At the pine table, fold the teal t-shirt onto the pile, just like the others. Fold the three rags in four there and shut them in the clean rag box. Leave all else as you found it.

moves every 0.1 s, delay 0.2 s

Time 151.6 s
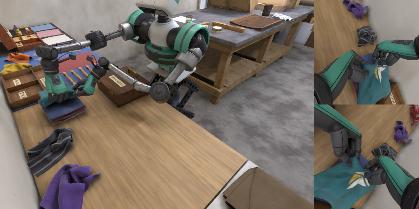C539 R380626421449582526555554437000t515550619i523561626m503559624r487554622l473556609e412586500 L391628432406533493476450583000t511458622i516441625m507455562r490457556l478458551e503622425

R504509491 L504508492499504499500
R504510491499498499500 L504509491499503498500
R504510491499498499500 L503510491498503498500
R503511492499498499500 L503511491
R504511492499498499500 L504511492499501499500
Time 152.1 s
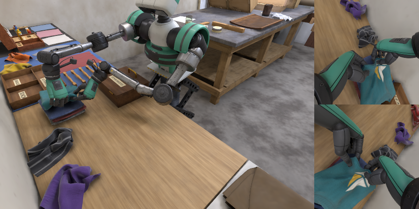C539 R382630417449583524558554438000t515550619i523561626m503559624r487554622l473556609e415587497 L392632428406535497479451585000t511458622i516441625m507455562r490457556l478458551e507623422

R503511492498499499500 L504511493498500498500e505500495
R504511493498499499500 L503511493498500498500
R503509495498499499500 L502509495
R502507496499499499500 L502507496499499499500
L502505498t509463477
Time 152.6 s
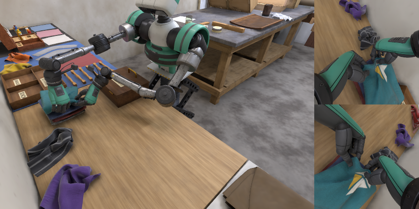C539 R384637413450584521560551439000t515550619i523561626m503559624r487554622l473556609e418588494 L394639424407538497479455587000t512458622i516441625m507455562r490457556l478458551e510624420

L501503499
Rt506527483i496473489m502490496
Rt506528482i496473488
Rt506530480i496472487m501489495r500499500
Rt505529481i495473488l500499500
Rt504523487i496477490m501491496
Rt503516492i497480493m501493497
Rt502510496i497484495m501495498
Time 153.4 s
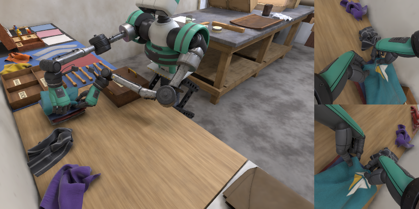C539 R384638412451585520561550439000t515550620i523561626m503559625r487553622l472555609e419589493 L395640423408538496478455587000t512458622i516441625m507455562r490457556l478458551e511625420

Rt502513494i497483493m501494497r500499500
Rt504518491i498480492m501493496
Rt504517492m501493497 L499500500t508465479i509543473m500500501
R499498500t502509496i498485495m501494498r500501500l500501500 L499498501t506475488i506533484m500500504r500501502l500501501
R500497500t500493501i498494497m500499499r500506500l500506500 L498496502t503496499i501512496m500501504r500501504l501502506
R500496500t500485504i498499499m500501500r500508500l500506500 L498496502t503507502i500500499m500500507r500502508l501502505
R500497500t500485504i498500499m500501500l500506500 L499497501t503508502i499498500m500500505
R500497500t501485502i498505499m500504500r500506500l500506500 L500497500t503509502i499495500r500501505l500500502
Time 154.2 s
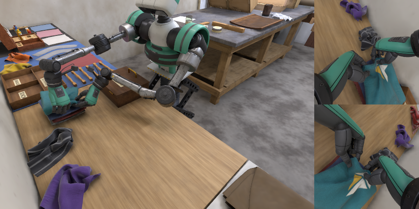C539 R384637412451585520561550439000t515545621i522559626m504559625r487556622l472558609e419588493 L394639424408538496478455587000t512461623i516442626m507456566r490459559l478460554e510624420

Rt500494501i499503500m500503500r500503500l500504500 Lt502508501i499495500m500500502r500500502
Rt500495500i500505500m500505500r500505500l500505500 L500498500t500505500i499495500m500500502r500500502l500500502
R500499500l500504500 Li500497500m500500502
Lt499500500i500499500m499500502l501500502
hold
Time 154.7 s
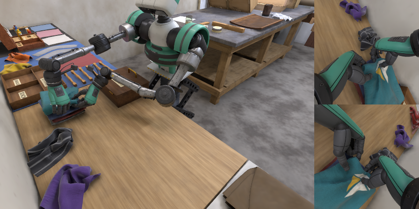C539 R384636412451585520561550439020t515529625i521564625m504564625r487565622l472566609e419588493 L394638424408538496478455587011t516472625i515435625m507456572r490460566l478461558e510624420

Lt500499500
Rt500497500i500503500m500503500r500503500l500503500 Lt500502500i500498500m500501501
hold
R500499500l500502500 L501499501
Rt500499500
Rt500497500i500503500m500503500r500503500l500503500 L500499500t500503500i500497500
hold
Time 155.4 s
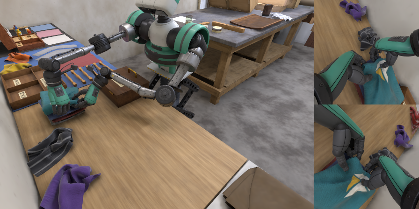C539 R384636412451585520561550439027t515526625i521568625m504568625r487569622l472571609e419588493 L394638424408538496478455587014t515474625i515433625m506457575r490460567l479461559e510624420

R500498500t500497500i500503500m500503500l500503500 L500498500
R500497500t500497500i500503500m500503500r500503499l500503500 L501497500t500503500i499497500
R503493499t500497500i500503500l500503500 L505496500
R509486495r500502500 L515492498t500503500i499497500e512509499
R514480491t500498500m500501500r500502500 L526489496i500498500e522517502
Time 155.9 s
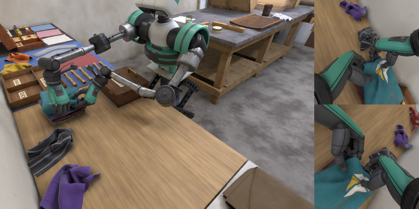C539 R384636412451585520561550439034t515523625i521571625m504572625r487572622l472574609e419587492 L394638424408538496478455587018t515477625i515430625m506457574r490460567l479461559e510624420

R516478490r500501500 L533486493t500502500i500498500e527521504
R514480493499501500500 L533485493498501498500e525518505
R508486498497504499500 L527487494494504494500e518510501
R503491503496506499500 L519489495490506491500e511499493
R500494505495507498500 L515490496488507490500
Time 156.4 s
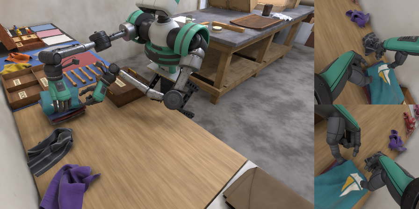C539 R390626408451585520561550438039t515520625i521574625m504574625r487575621l472576609e421583490 L408632422408540497478456587024t514480625i515426625m506457574r490460567l479461559e520631421

R500494505495507498500e486504516 L514489496488507490500
R500494505495507499500 L514489497489508489500
R499495506495506499500 L514490498489508489500
R499495507495506498500 L512489497489507490500
R498496507495507498500 L511490498489507490500
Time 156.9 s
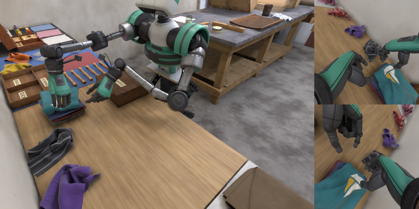C539 R391622410455588518554542427039t515520625i521574625m504574625r487575621l472576609e414586497 L417627420417556499484477596024t514480625i515426625m506457574r490460567l479461559e524629416

R497495507495507499500 L510490498489507489500
R497496508495507499500 L510491498489507489500e500483486
R497496508495507498500 L510491498489508489500e501479484
R496497508495507498500 L510491498489508490500e501481486
R496497509495506499500 L509492498489507489500e501485490
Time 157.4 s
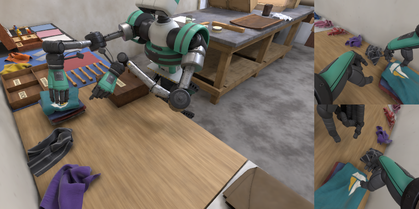C539 R390620414460591514546533417039t515520625i521574625m504574625r487575621l472576609e409589505 L423622419430571497495499600024t514480625i515426625m506457574r490460567l479461559e525622409

R496497510495506499500 L509492498489507489500e501487491
R495496510495507498500 L509492497489507490500e502486491
R496499511495507498500 L510493497489508490500
R496497510495507499500 L510493497489508489500
R495497511495507499500 L511494496489507489500
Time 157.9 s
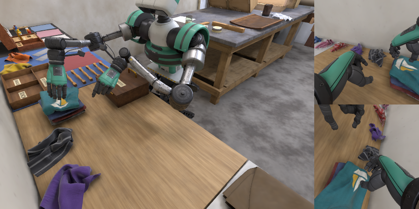C539 R388619418465593510536524410039t515520625i521574625m504574625r487575621l472576609e405592513 L429618417444582490510518598024t514480625i515426625m506457574r490460567l479461559e526613403

R495497512495507499500 L512494496489507490500
R495497512495506498500 L513494496489507490500
R496497512495506498500 L514495495489507489500
R496497513495507498500 L515496494489508489500
R496497514495509498500 L516496493492509491500
